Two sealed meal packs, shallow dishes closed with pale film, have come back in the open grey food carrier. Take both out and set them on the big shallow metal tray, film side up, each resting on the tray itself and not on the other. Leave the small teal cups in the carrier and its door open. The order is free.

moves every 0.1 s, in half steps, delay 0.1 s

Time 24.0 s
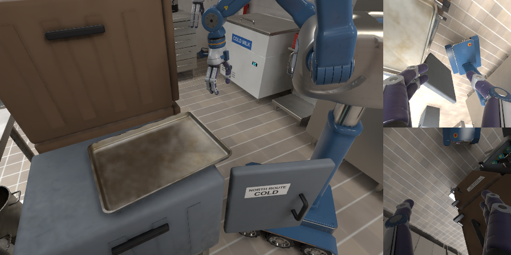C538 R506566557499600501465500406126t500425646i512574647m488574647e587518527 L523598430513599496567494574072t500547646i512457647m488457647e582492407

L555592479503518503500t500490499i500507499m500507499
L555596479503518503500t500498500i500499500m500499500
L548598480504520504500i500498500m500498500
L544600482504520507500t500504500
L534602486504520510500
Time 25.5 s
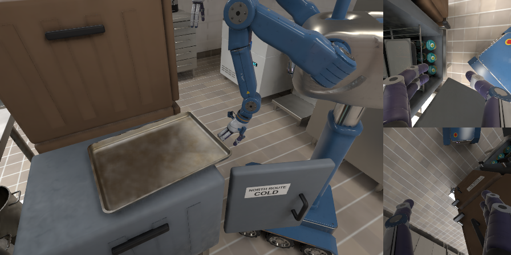C538 R506565557498600501465500406126t500425646i512574647m488574647e587518526 L531668423464593501588533535071t500545646i512456647m488456647e542532432

L476534490489506540500
L476528487487504538500
L477526489487502538500
L476524490486500537500
L477522491486500537500
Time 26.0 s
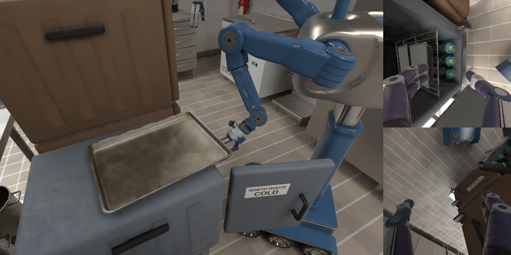C538 R506565557498600501465500406126t500425646i512574647m488574647e587518526 L524676420436577494573563526071t500545646i512456647m488456647e540555443

L479520490486498537500
L480520489484498538500
L479518490484496538500
L480516491484496535500
L482516493484494535500
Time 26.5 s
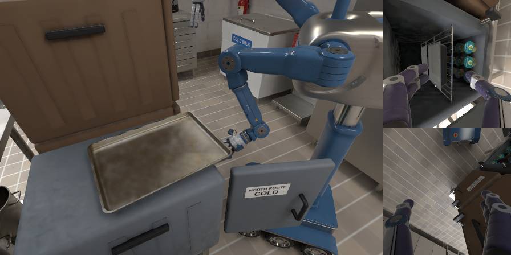C538 R506565557498600501465500406126t500425646i512574647m488574647e587518526 L517680418415551484549586517071t500545646i512456647m488456647e541576446

L483514491486494534500
L483514491486494534500
L486512491486494531500
L492508494490494524500
L496504496493496516500
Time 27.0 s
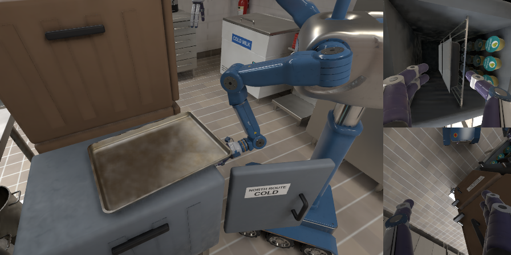C538 R506565557498600501465500406126t500425646i512574647m488574647e587518526 L512684416406522474521597506071t500545646i512456647m488456647e543594443

hold
hold
hold
hold
hold
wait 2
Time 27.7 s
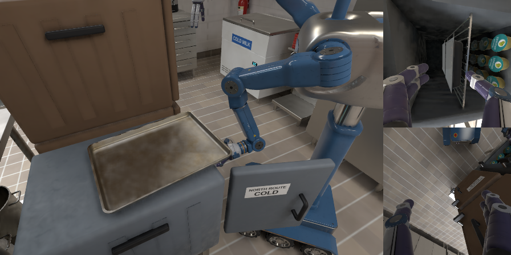C538 R506566557498600501465500406126t500425646i512574647m488574647e587518526 L512684415405518473517598504071t500545646i512456647m488456647e544598442

L494512492501496501500
L480528483501492501500
L468546473500488500500
L458556466500486500500
L449556463500486500500
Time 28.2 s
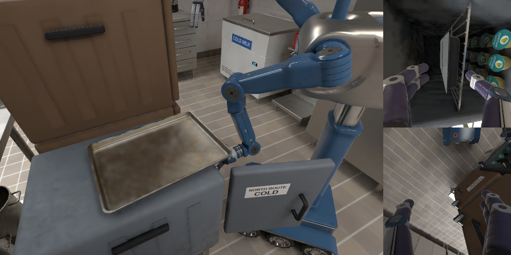C538 R506565557498600501465500406126t500425646i512574647m488574647e587518526 L506691411407517467516599506071t500545646i512456647m488456647e543602438

L446546463501488499500
L439528465501492499500
L439510467
L436502467
L441500472
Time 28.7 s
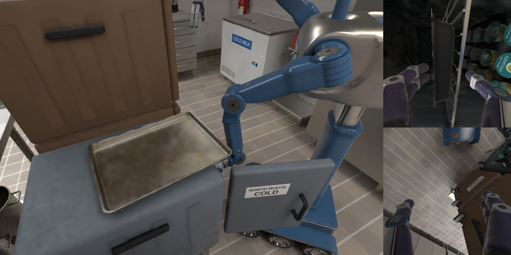C538 R506565557498600501465500406126t500425646i512574647m488574647e587518526 L491700402410517460515599507071t500545646i512456647m488456647e541609427

L456508479
L476520487
L497528494
L508526500
L524518507
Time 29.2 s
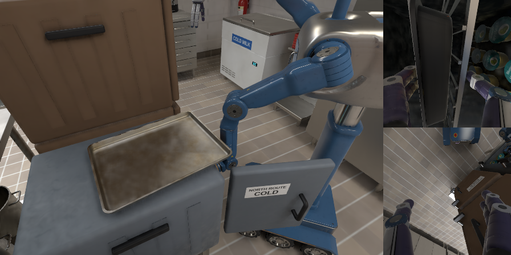C538 R506565557498600501465500406126t500425646i512574647m488574647e587518526 L482704399410516460515599507078t500545646i512450647m488450646e541613421

L535512513i500509500m500509500
L545508517i500513500m500513500
L547506518i500516500m500516500
L548506520i500518500m500518500
L545506517i500520500m500520500
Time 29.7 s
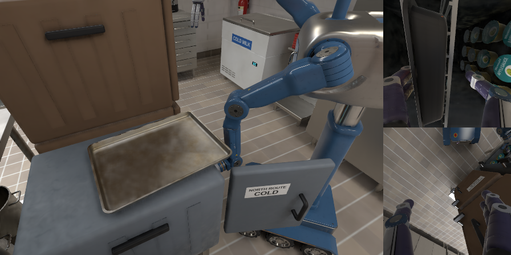C538 R506565557498600501465500406126t500425646i512574647m488574647e587518526 L490705402410516460515599507082t500545646i512446646m488446646e544614424

L538508513i500521499m500521499
L528510509i500522499m500522499
L520510503i500523499m500524499
L516510501i500525498m500525498
Li500526498m500526498
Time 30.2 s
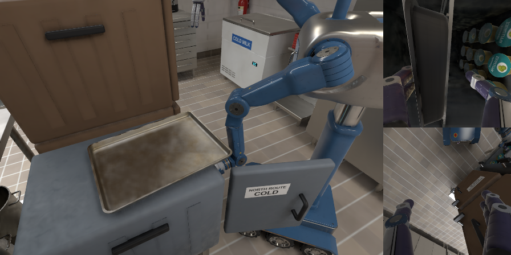C538 R506565557498600501465500406126t500425646i512574647m488574647e587518526 L495705405410516460514599507080t500545646i512448646m488448646e545614427

Li500527498m500527498
Li500528497m500528497
Li500529497m500529497
Li500529497m500530497
Li500530497
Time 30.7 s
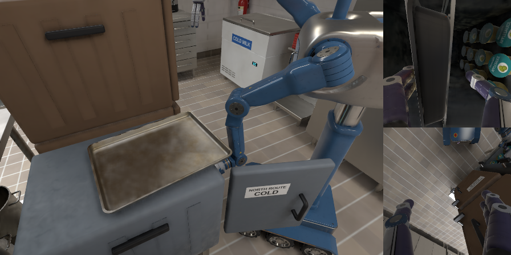C538 R506565557498600501465500406126t500425646i512574647m488574647e587518526 L495704405410515460514599507077t500545646i512451646m488450646e545614427

Li500530496m500531496
Li500531496m500531496
Li500531495m500532495
Li500532495m500532495
Li500532495m500533495
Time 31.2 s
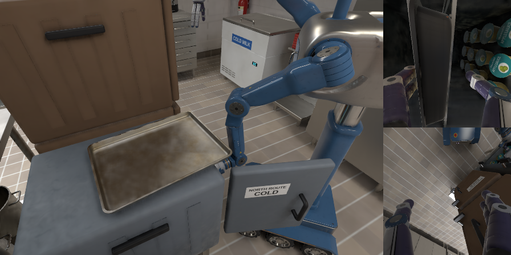C538 R507565557498600501465500406126t500425646i512574647m488574647e587518526 L495704405410515460513599507076t500545646i512452646m488452646e545614427

L513516499t500498500i500518499m500518499
L513508499500500497500t500491500i500505500m500505500
L511496500497500500500t500489500i500502500m500501500
L513482501496500504500t500489500i500501500m500501500
L513472501497500506500t500488500i500501500m500501500
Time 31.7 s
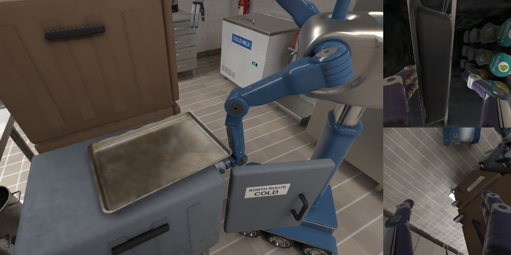C538 R506566557499600501465500406126t500425646i512574647m488574647e587518526 L495703405409515460514599505068t500537646i512452646m488452646e545614427

L513476504500500506500t500488500i500499500m500499500
L511486506499500504500t500494500i500501500m500501500
L511496503t500494498i500509500m500509500
Lt500496500i500504500m500504500
Lt500496500i500512500m500512500
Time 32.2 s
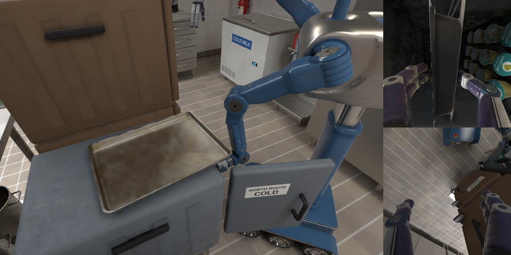C538 R506566557498600501465500406126t500425646i512574647m488574647e587518526 L498699406409511460510599504051t500524645i512457647m488456647e545612429

Li500512500m500512500
Lt500501500i500512500m500512500
L501498499i500512500m500512500
Li500500499
Lt500486496i500507499m500507499
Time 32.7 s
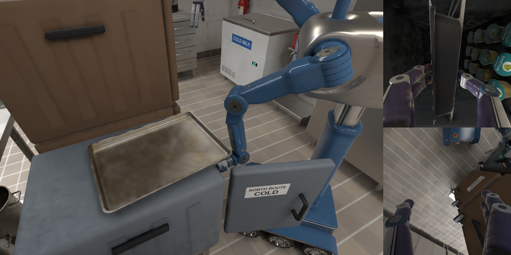C538 R506565557498600501465500406126t500425646i512574647m488574647e587518526 L497699406409511460510599504038t500524646i512469647m488469647e545612429

Lt500475490i500515496m500514496
Lt500469485i500523494m500521493
Lm500523493
Li500524493m500524493
Lt500472486
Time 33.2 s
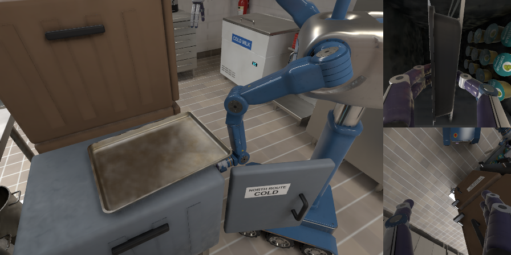C538 R506566557498600501465500406126t500425646i512574647m488574647e587518526 L497700406409511460510599504034t500520645i512469646m488469647e545613429

hold
hold
hold
hold
hold
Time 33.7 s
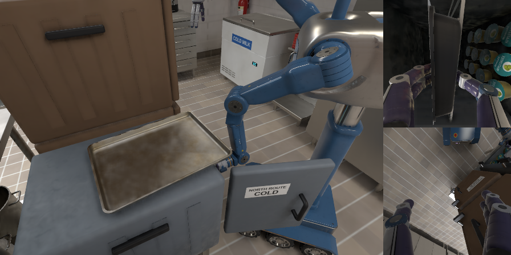C538 R506566557498600501465500406126t500425646i512574647m488574647e587518526 L497700406409511460510599504034t500520645i512469646m488469647e545613429

hold
hold
hold
hold
L504488499500500500500
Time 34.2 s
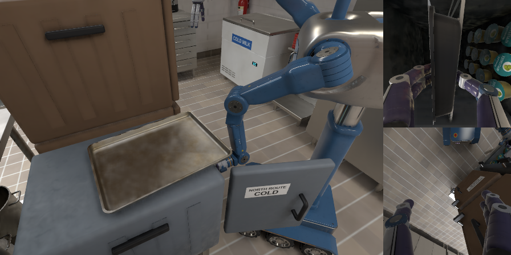C538 R506566557498600501465500406126t500425646i512574647m488574647e587518526 L497700406409511460510599504034t500520645i512469646m488469647e545613429

L504478499500500503500
L503476500499500504500
L501482499499498504500
L501486499499498504500
hold
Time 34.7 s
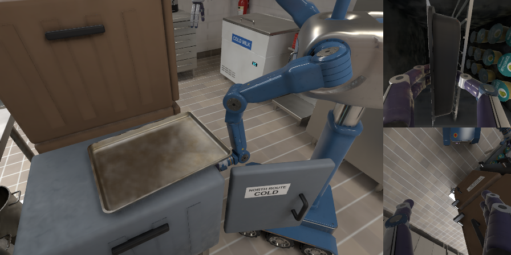C538 R506566557498600501465500406126t500425646i512574647m488574647e587518526 L497696406409509460508600503034t500520645i512469646m488469647e544610430

hold
hold
L521490507500504503500
L541480516500510503500
L566474527499516501500
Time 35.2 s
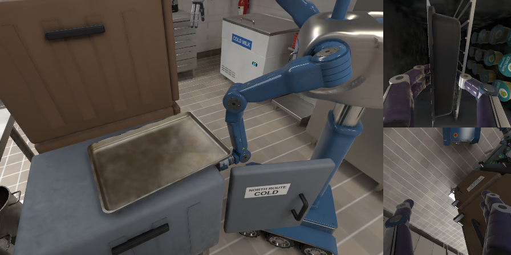C538 R506566557498600501465500406126t500425646i512574647m488574647e587518526 L500695407408508462507600503034t500520645i512469646m488469647e544610430

L583472535499520501500
L593478548499526501500
L589484561500532500500
L565492579500534500500
L539496593499536499500
